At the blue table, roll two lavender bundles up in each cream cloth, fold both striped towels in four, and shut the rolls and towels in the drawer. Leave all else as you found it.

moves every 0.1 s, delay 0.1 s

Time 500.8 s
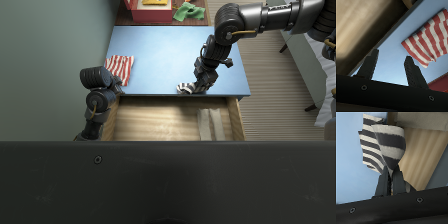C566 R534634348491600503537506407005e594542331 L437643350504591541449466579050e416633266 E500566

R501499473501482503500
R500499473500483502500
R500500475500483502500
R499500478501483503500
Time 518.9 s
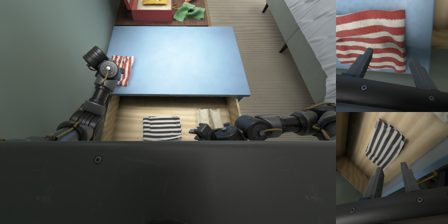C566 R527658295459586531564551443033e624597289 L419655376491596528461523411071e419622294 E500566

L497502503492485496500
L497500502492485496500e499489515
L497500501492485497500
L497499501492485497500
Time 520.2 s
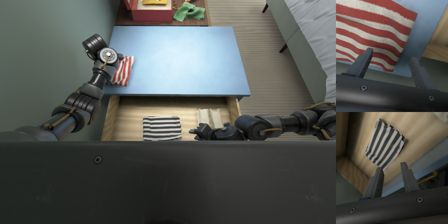C566 R527658294459586531564551443033e624597289 L417655377493600505499505400071e418611307 E500566

L501501501498500500500e503505495
L500501501498501500500e504505494
L500502501e504506493
L500502501499501500500e505507493
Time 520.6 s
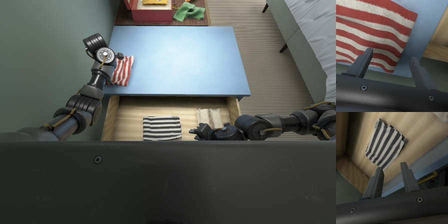C566 R527658294459586531564551443033e624597289 L417656378493600502498502400071e420613305 E500566

L499503501500501501500e505508492
L499503501e505508491
L499503500502501500500e505508492
L499503500e504507493
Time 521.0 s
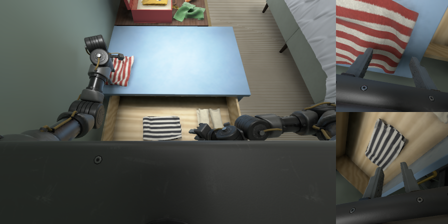C566 R527658295459586531564551443033e624597289 L417657378493600501497501400071e422616302 E500566

L499503500502501500500e504506493
L499503500502501500500
hold
L500501499
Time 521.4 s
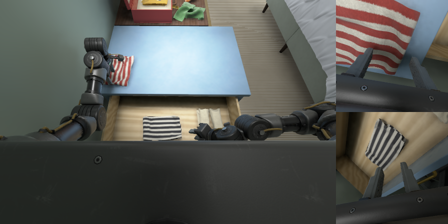C566 R527658294459586531564551443033e624597290 L416658378493600504496504400071e423618299 E500566

hold
hold
L500501500
L500505499
L500509499
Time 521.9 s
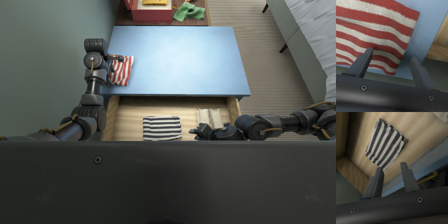C566 R527658295459586531564551443033e624597290 L416658378493600505496504400071e423618299 E500566

L500511499
L500511499501500500500
L500510499
L500508499
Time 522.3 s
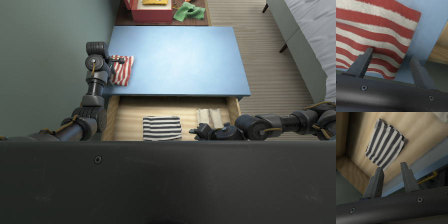C566 R527658294459586531564551443033e624597290 L416662378493600505496505400071e423619298 E500566

L500507500
L500507500
L500507500
L500506500
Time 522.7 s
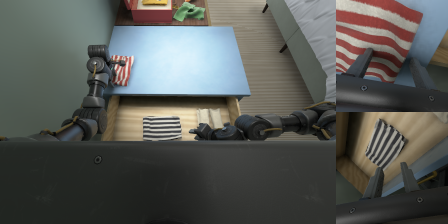C566 R527658295459586531564551443033e624597290 L416666378493600505496505400071e424620297 E500566

L500504500
hold
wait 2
L500500499500500500489
hold
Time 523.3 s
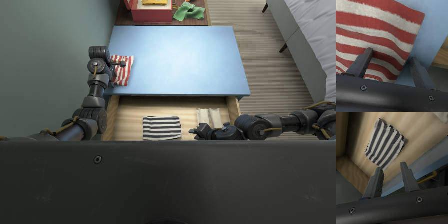C566 R527658295459586531564551443033e624597290 L417667377493600506496505400071e424620297 E500566

hold
hold
hold
hold
L500500500500500500490
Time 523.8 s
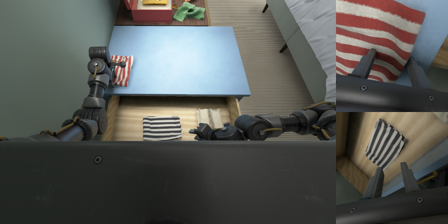C566 R527658295459586531564551443033e624597290 L417667377493600506496505400060e424620297 E500566

hold
hold
hold
L500499500500500500490
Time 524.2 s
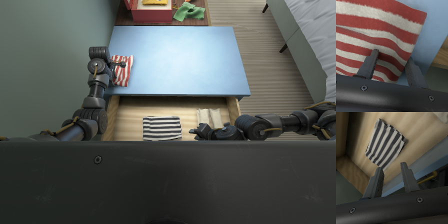C566 R527658295459586531564551443033e624597290 L417667377493600506496505400050e424620297 E500566

hold
hold
hold
L499500500500500500490
hold
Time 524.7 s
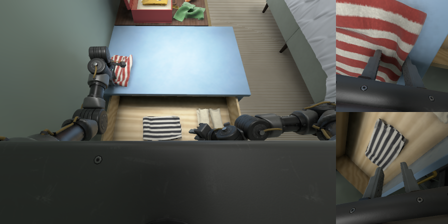C566 R527658295459586531564551443033e624597290 L417667377493600506496505400040e424620297 E500566

hold
hold
L500500500500500500490
hold
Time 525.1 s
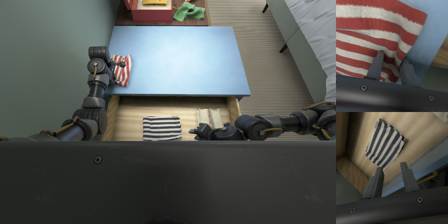C566 R527658295459586531564551443033e624597290 L416667377493600506496505400023e424620297 E500566

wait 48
L500500500500500500490
hold
hold
hold
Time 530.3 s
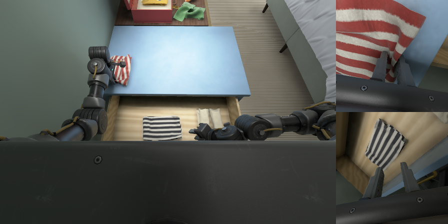C566 R527658295459586531564551443033e624597290 L416667378493600506496505400011e424620297 E500566

L500501500500500500497
hold
L500500500500500500495
hold
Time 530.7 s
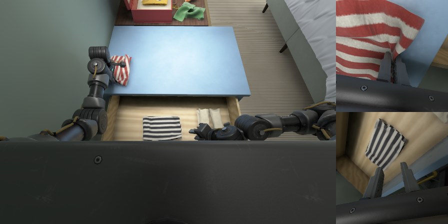C566 R527658295459586531564551443033e624597290 L416667377493600506496505400004e424620297 E500566

hold
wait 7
L501493497501500499500
L503486494502500499500
L504481492503499499500
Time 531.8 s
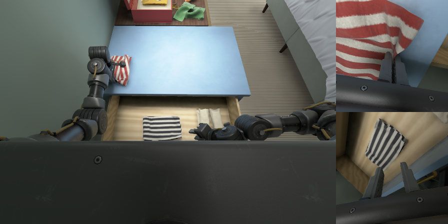C566 R527658294459586531564551443033e624597290 L417666377493600506496506400004e424620297 E500566

L504481491503499499500
L503482492503499499500
L503483493503500499500
L502489495
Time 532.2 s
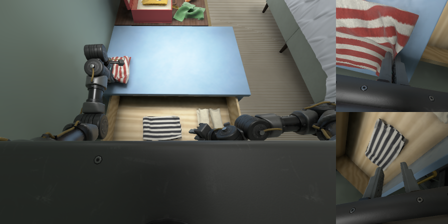C566 R527658295459586531564551443033e624597290 L418659374495599511497511401004e424623293 E500566

hold
L500499500
hold
hold
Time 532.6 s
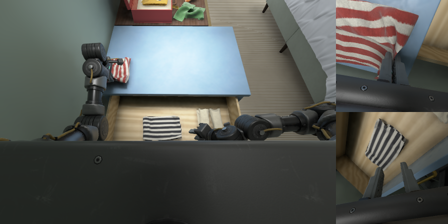C566 R527658295459586531564551443033e624597290 L419656373495599512497512401004e424624292 E500566

hold
L501507499497499500500
L501514498493499500500
L501518498492499500500
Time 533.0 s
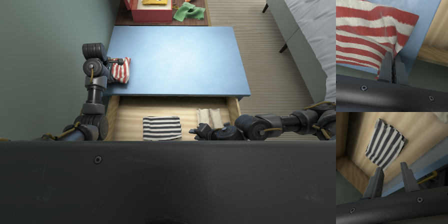C566 R527658295459586531564551443033e624597290 L419658373495599509497509400004e424623292 E500566

L501518498492500500500
L501514498495500500500
L500511499
L500509499
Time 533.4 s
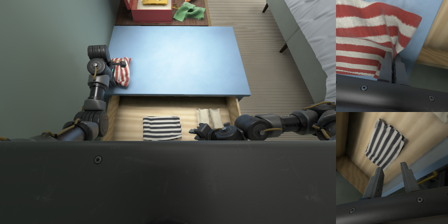C566 R527658294459586531564551443033e624597290 L419664372495600500498500400004e425622295 E500566

L500509500500500500515
hold
hold
L500502501
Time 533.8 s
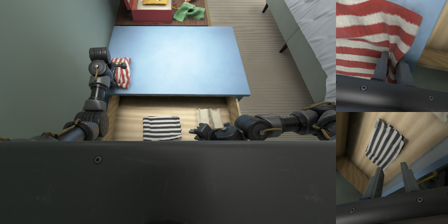C566 R527658294459586531564551443033e624597290 L419667372495600500498500400019e425622295 E500566

hold
hold
hold
hold
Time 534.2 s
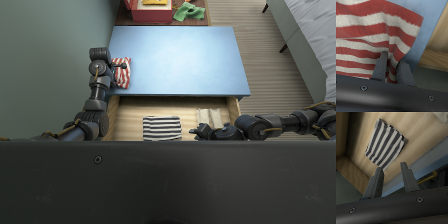C566 R527658295459586531564551443033e623597290 L419667372495600500498500400019e425622295 E500566

hold
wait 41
L500500500500500500518
hold
L500500501500500500537
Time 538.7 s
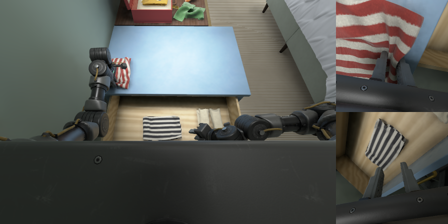C566 R527658295459586531564551443033e624597290 L419667372495600500498500400019e425622295 E500566

hold
L500500501500500500536
L500500501
hold
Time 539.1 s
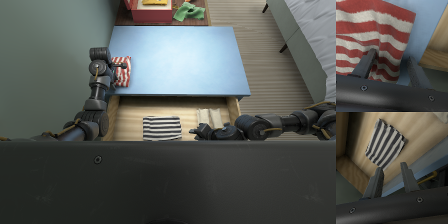C566 R527658295459586531564551443033e624597290 L419667372495600500498500400067e425621295 E500566

L500500501
hold
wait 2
L499494501500500500497
L499489501500501499496
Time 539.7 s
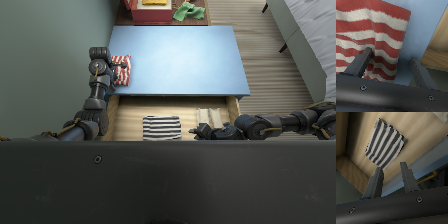C566 R527658295459586531564551443033e624597290 L419667373495600500498500400074e425621296 E500566

L498486501
L499487502500501499490
L498491509500501499500
L498496516500501499493
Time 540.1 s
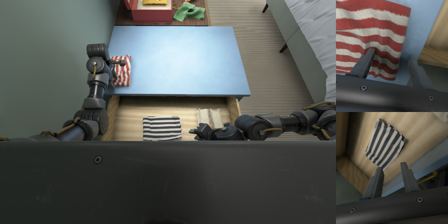C566 R527658295459586531564551443033e624597290 L419662373496600500497500400062e425620297 E500566

L498500520
L499501519
L499504512
L500507504
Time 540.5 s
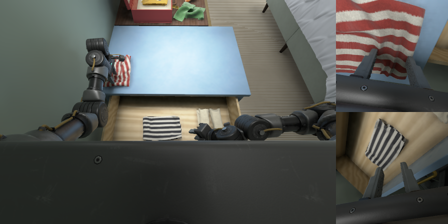C566 R527658294459586531564551443033e624597290 L418661380497600500496500400055e425615303 E500566

L500509500
L500510499
L500510500
L500509500
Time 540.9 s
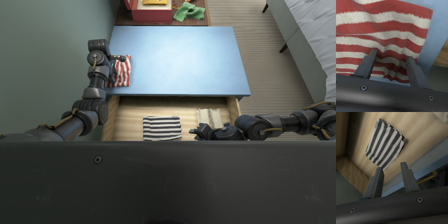C566 R527658295459586531564551443033e624597290 L418665382497600500496500400055e425615304 E500566

L500506500
hold
hold
hold
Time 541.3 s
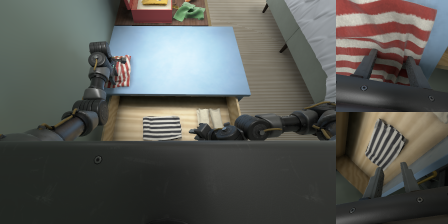C566 R527658295459586531564551443033e623597290 L418667382497600500496500400055e425615304 E500566

L500501502500500500508
L500500504500500500517
L500500505
L500501505500500500514
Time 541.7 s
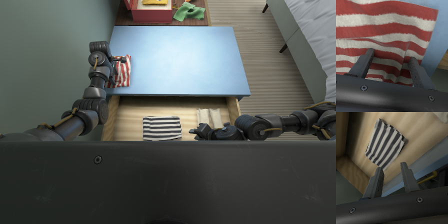C566 R527658295459586531564551443033e623597290 L418667383497600500496500400072e425614305 E500566

L500500506
L500500506500500500509
L500501506
L500501505500500500509
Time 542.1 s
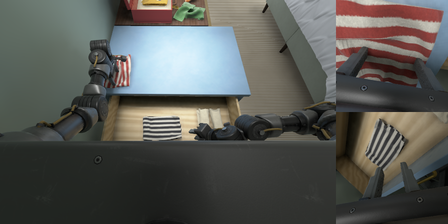C566 R527658295459586531564551443033e624597290 L418667385497600500496500400089e426612307 E500566

L500500505
L500501505500500500508
L500501505
L500500505
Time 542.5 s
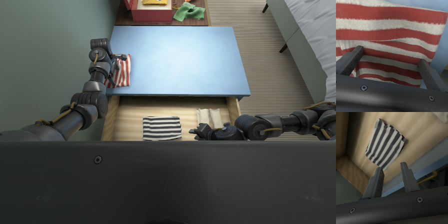C566 R527658295459586531564551443033e624597290 L418667387497600500496500400105e426610310 E500566

hold
hold
L500495499
L500490497
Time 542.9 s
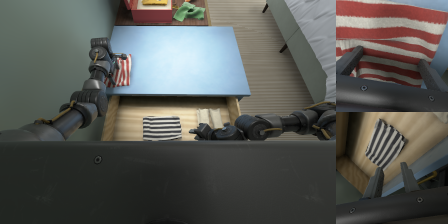C566 R527658294459586531564551443033e624597290 L418667388497600500496500400105e426609310 E500566

L499486497
L500487496
L500492498
hold
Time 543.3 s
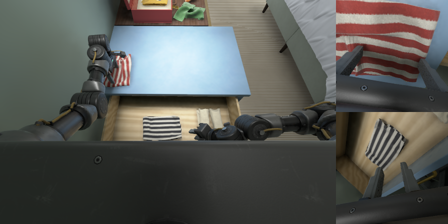C566 R527658295459586531564551443033e624597290 L418662386497600500496500400106e425610309 E500566

hold
hold
hold
L501500491500500500487
L501501484500500501474
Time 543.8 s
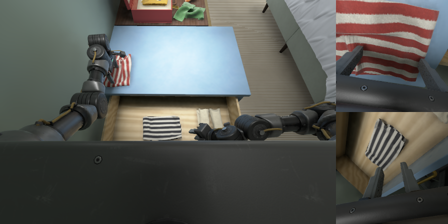C566 R527658295459586531564551443033e624597290 L418662386497600500496500400106e425611308 E500566

L501503479
L501502480500500500467
L501503479
L501503481499499500500
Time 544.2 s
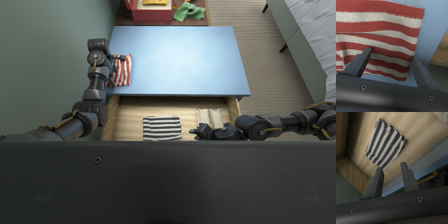C566 R527658295459586531564551443033e624597290 L419662378496600501496500400066e425618300 E500566

L501504488
L500505495
L500507500
L500508500
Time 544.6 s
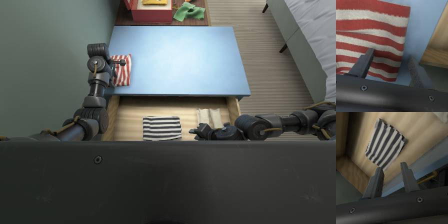C566 R527658295459586531564551443033e624597290 L419664374496600500496500400066e425620298 E500566

L500507500500500500497
L500506499500500500497
L500504500
hold
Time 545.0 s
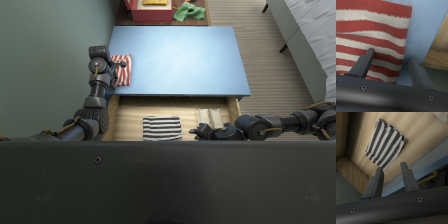C566 R527658295459586531564551443033e624597290 L419667374496600500496499400066e425620297 E500566

hold
hold
hold
L500501500500500500488
hold
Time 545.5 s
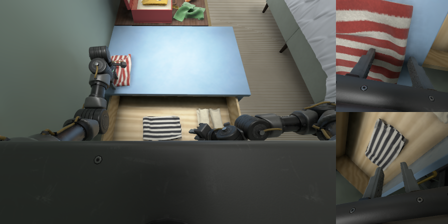C566 R527658295459586531564551443033e624597290 L419667374496600500496500400056e425620297 E500566

hold
hold
L500500499500500500490
L500500499500501500490
L500501500499501500497
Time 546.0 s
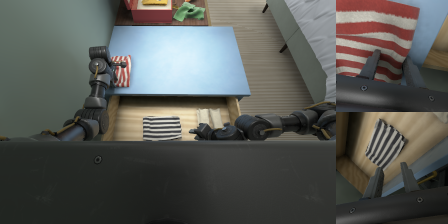C566 R527658295459586531564551443033e624597290 L419667374496600500496500400041e425620297 E500566

L500501500499500500500
hold
hold
hold
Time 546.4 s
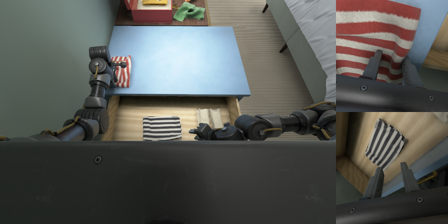C566 R527658295459586531564551443033e624597290 L419667374496600500496500400038e425620297 E500566

hold
L500501500500500500490
L500501500500500500490
L500501499500500500497
hold
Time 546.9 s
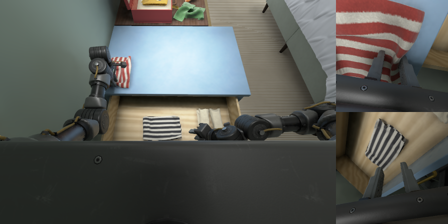C566 R527658295459586531564551443033e623597290 L419667374496600500496500400028e425620297 E500566

hold
hold
hold
hold
L500500500500500500490
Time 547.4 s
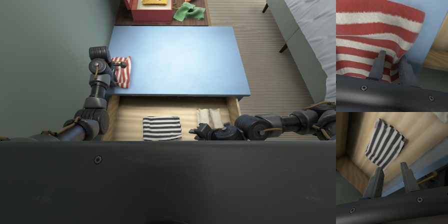C566 R527658295459586531564551443033e623597290 L419667374496600500496500400025e425620297 E500566

L500501500500500500490
L499501500500500500496
hold
hold
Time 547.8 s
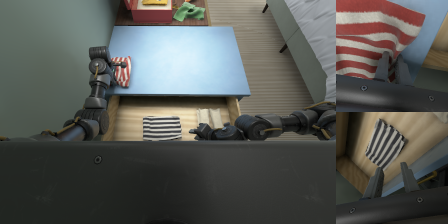C566 R527658295459586531564551443033e623597290 L419667374496600500496500400013e425620297 E500566

hold
L500501501499500500494
L500501501499500500494
hold
hold
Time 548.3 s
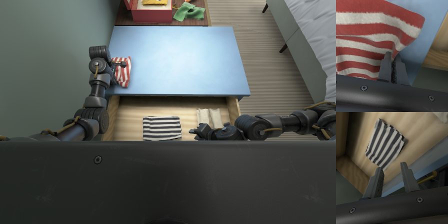C566 R527658295459586531564551443033e623597290 L419667374496600500496499400005e425620298 E500566

hold
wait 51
R500499500 L499499500
R500494500e500494499 L499494500e500494498
R499486500e500486498 L499487500e501486498
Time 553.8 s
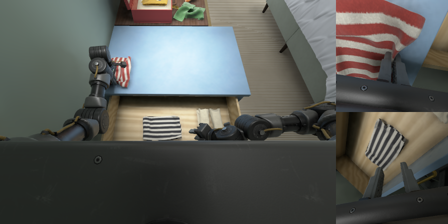C566 R527658294459586531564551443033e623597290 L419667374496600499496499400005e425620297 E500566

R499478500e500478500 L500479500e501479499
R500473499e497473508 L501473499e500477499
R500472500e496471512 L500472499e500478500
R500475500e498474507 L500475500e500478500
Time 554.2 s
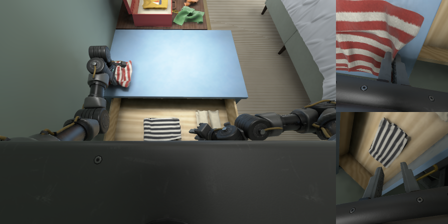C566 R527656295459586531564551443033e623596293 L419666374496600499496499400005e425620297 E500566

R500479501e500478501 L500479501e500479500
R500479500e500479500 L500479500e500479500
R500480499e500479500 L500479500e500479499
R500480499e500479498 L500479500e500479499
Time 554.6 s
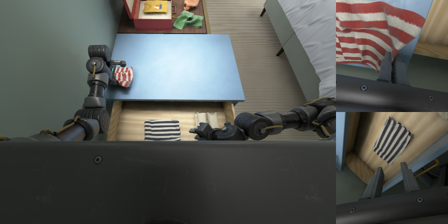C566 R527656295459586531564551443033e623596293 L419666374496600499496499400005e425621297 E500566

R500479500e501479498 L500479500e500479499
R500478501e500478499 L500479500e500479499
R500479500e500479499 L500479500e500479499
R500481500e501482495 L500481500e500479499
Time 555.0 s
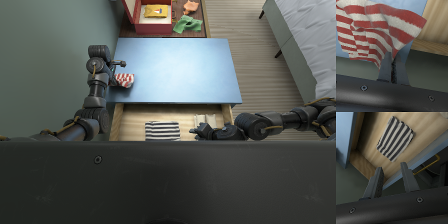C566 R527657295459586531564551443033e623597293 L419666374496600499496499400005e425621297 E500566

R500486499e504487487 L500486500e500480499
R500493500e503494490 L500493499e500489499
Re501499496
L500500500
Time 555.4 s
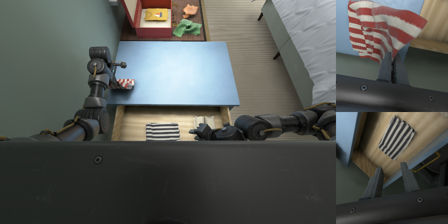C566 R527658295459586531565551443033e623598290 L419668374496600499496499400005e425620297 E500566

hold
hold
hold
hold
